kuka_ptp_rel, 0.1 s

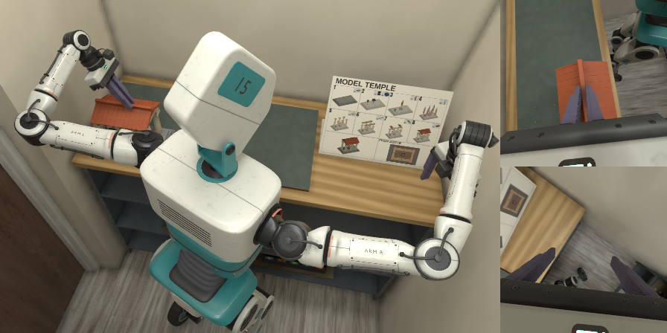R joints 124 70 -98 84 -86 111 -127, 442 -492 1119, 7 -6 -100, -64 -76 0, 128. L joints 76 122 -61 101 127 -101 -78, 220 519 1081, 18 -40 -90, -91 -41 0, 12. Torso joints 360. Base. Camera -369 -391 2030, 51 34 -79, 57 -82 2

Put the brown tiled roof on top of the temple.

L: GRIP(26.6)
